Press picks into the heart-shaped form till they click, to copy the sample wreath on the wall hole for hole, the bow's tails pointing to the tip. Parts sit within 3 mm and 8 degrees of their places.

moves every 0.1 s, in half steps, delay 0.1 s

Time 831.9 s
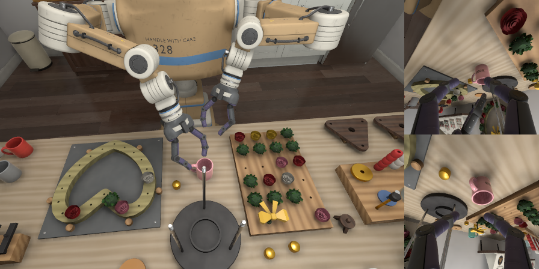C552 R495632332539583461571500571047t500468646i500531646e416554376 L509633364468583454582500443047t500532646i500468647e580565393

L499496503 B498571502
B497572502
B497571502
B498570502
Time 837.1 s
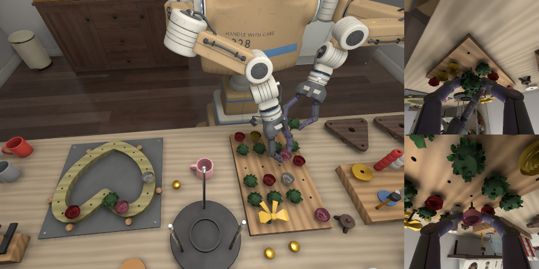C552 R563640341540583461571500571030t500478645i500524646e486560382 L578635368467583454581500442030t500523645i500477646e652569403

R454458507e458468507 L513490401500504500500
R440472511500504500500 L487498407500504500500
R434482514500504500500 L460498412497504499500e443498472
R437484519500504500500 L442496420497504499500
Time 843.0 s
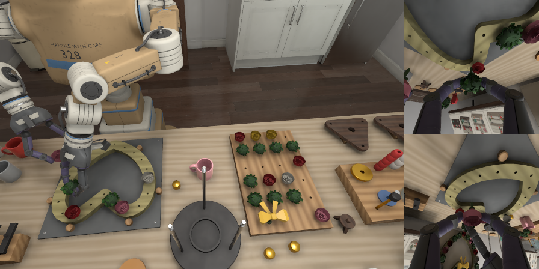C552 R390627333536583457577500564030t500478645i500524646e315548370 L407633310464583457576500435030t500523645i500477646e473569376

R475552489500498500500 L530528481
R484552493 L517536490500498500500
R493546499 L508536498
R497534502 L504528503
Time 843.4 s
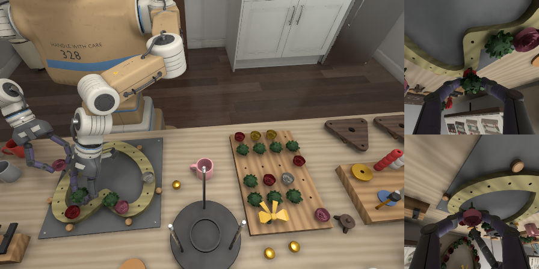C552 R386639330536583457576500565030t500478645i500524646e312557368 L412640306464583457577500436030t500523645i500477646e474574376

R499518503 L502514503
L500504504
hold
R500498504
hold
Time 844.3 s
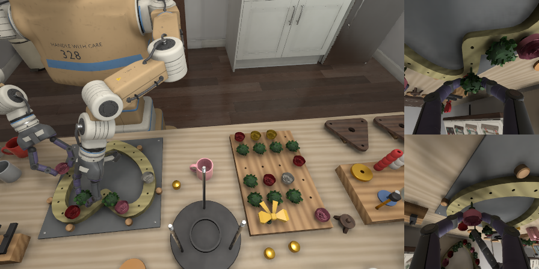C552 R385642330536583457576500564030t500478645i500524646e312559367 L412642306464583457577500436030t500523645i500477646e475575376

R499496503
hold
hold
Rt500531485i500456476
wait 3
R501506502 L501504502
R501514502 L503512501
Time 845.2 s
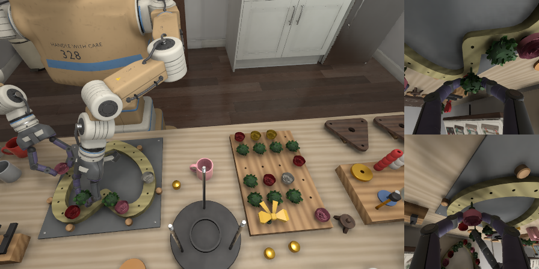C552 R385642330536583457576500564030t500478645i500524646e311559367 L412642306464583457577500436030t500523645i500477646e474575376

R502520503 L503520501
R502518503 L501520502
R501510502
hold
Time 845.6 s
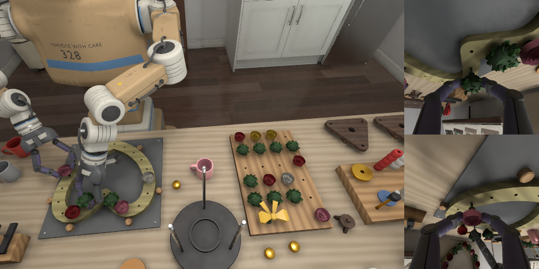C552 R385647330536583457576500564030t500478645i500524646e312562366 L412646306464583457577500436030t500523645i500477646e474578376

hold
L502498503
R499498503
R499504503 L500506504
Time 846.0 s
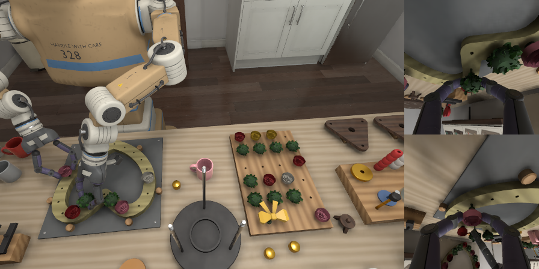C552 R385647330536583457576500564030t500478645i500524646e312562366 L412646306464583457577500436030t500523645i500477646e474578376

R499512503 L500512504
R498518501 L500518504
R499518503 L500518504
R499518503 L501516502
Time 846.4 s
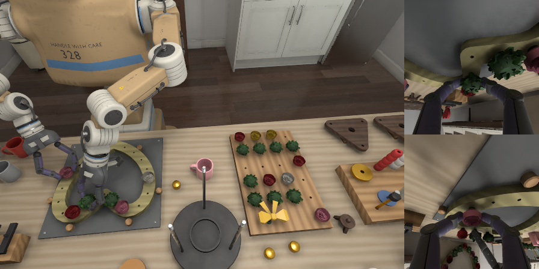C552 R385649330536583457576500564030t500478645i500524646e312564366 L412649306464583457577500436030t500523645i500477646e474580376

R499522503 L502520503502500499500
R499522503 L502522503
R499522503
R499522503 L502520503
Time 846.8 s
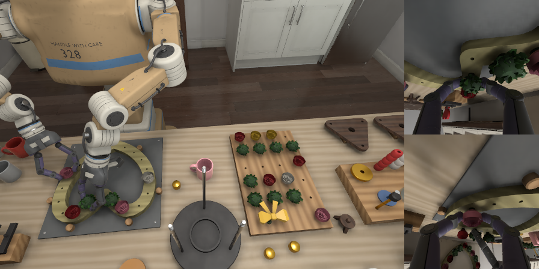C552 R385650330537582456577500564030t500478645i500524646e312566366 L412650306464582456577500436029t500523645i500477646e474581376

hold
R499522503
L500520504
hold
R499520503t500524490i500465484 L500518504t500477491i500535484
R499512503t500508498i500487497 L500510504t500492498i500513497
R499504503t500499500i500500501 L500502504t500501500i500499500
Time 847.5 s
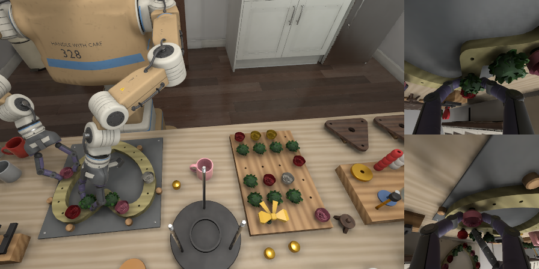C552 R385650330537582456577500564030t500478645i500524645e311566366 L412650306464582456577500436030t500523645i500477646e474581376

R499502503t500497500i500502500 L500500504t500503500i500497500
R500496504t500495500i500504500 L500498504t500505500i500496500
R500468504t500493501i500505500e500476504 L500480504t500507500i500494500
R504440507500496500500t500494501i500505500e500456509 L500464504t500505501
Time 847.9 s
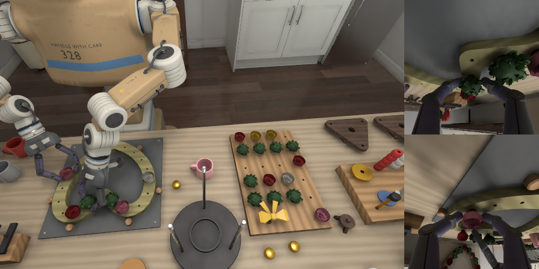C552 R385650330536583458576500564036t500474645i500527646e312565366 L412651306464583457577500436037t500527645i500473646e474580376

R516420516500486500500 L500452504500502500500
R533416527500476500500i500501500 L503446505500506500500
R557438544500472500500 L512440509500512500500
R580468561500470500500 L525442516500516500500
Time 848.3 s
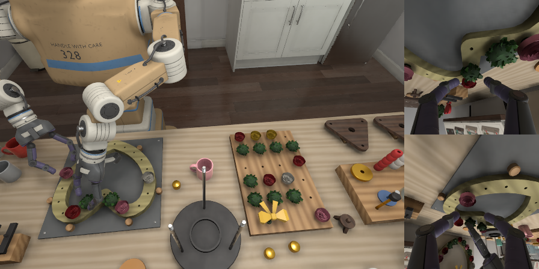C552 R388636333540583461570500571047t500469646i500532646e311555368 L412642306464583457576500435046t500532646i500469646e475575376

R591490568500470500500 L539456524500516500500
R591496568500470500500e567498497 L550470532500516500500
R587498566500470500500e566498500 L553484533502516499500
R575498557500474500500 L546492529502514499500
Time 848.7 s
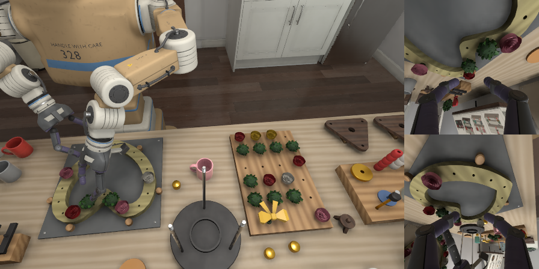C552 R406632346547583470554500584046t500469646i500531646e323553368 L419633310459583461568499427046t500532646i500468646e484570378

R543498536502484499500 L527498519
R515498515
hold
hold
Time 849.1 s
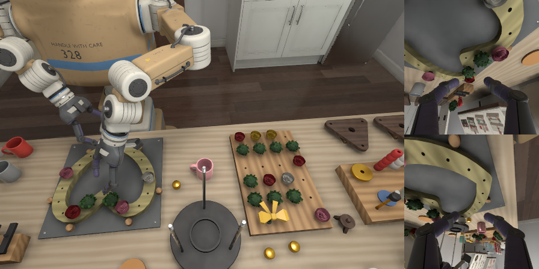C552 R417632354550583476543500590046t500469646i500531646e330553368 L426632314457583464564500423046t500532646i500468646e491570381

hold
hold
hold
R497498502
hold
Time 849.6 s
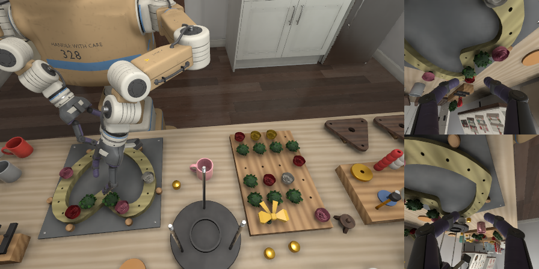C552 R417632354551583476543500590046t500469646i500531646e330553368 L426632314457583464564500423046t500532646i500468646e491570381

hold
hold
B500502500
B500508500
B499517500
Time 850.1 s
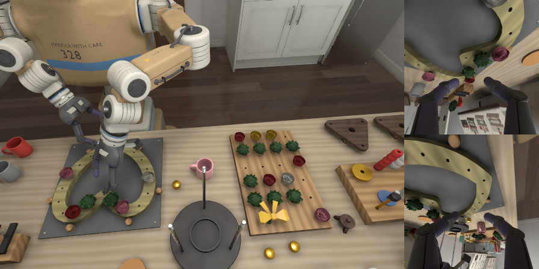C552 R417632354551583476543499590046t500469646i500531646e330553368 L426632314457583464564500423046t500532646i500468646e491570381

B499527500
B499535500
B498544501
B498551501
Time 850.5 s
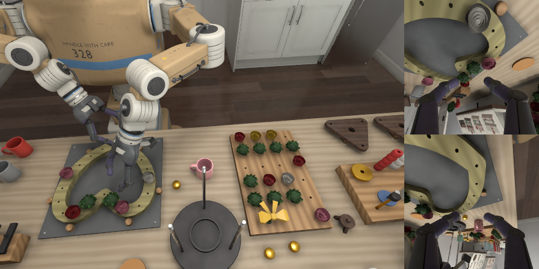C552 R431632355551583477543499590046t500469646i500531646e346553370 L441632316458583464564500423046t500532646i500468646e506570383

B498558500
B497565500
B497570501
B497571501
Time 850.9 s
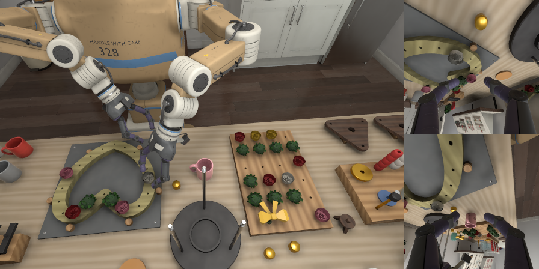C552 R453632358551583477543499590046t500469646i500531646e364553372 L463632319457583464564500423046t500532646i500468646e524570385

B497573501
B497573501
B497573501
B497571501
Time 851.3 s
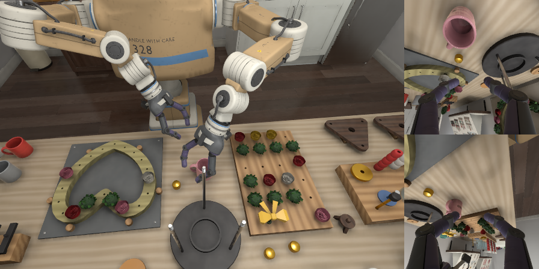C552 R484632362551583477543499590046t500469646i500531646e394553376 L493632322458583464564500423046t500532646i500468646e554570389

B497565501
B498562501
B498557501
B498549500
